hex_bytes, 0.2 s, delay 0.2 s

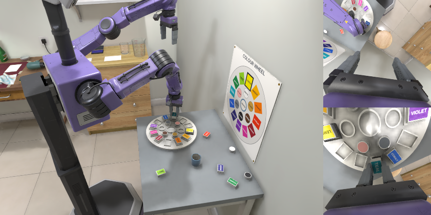R 56 808 1045, 0 100 0, -98 0 21, 27. L 29 396 1186, 0 100 0, -55 0 84, 94. Base. Camera 864, -2 59 81, 100 3 0

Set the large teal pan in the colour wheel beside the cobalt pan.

80480286B800800800BF3800800800800800800000800800800
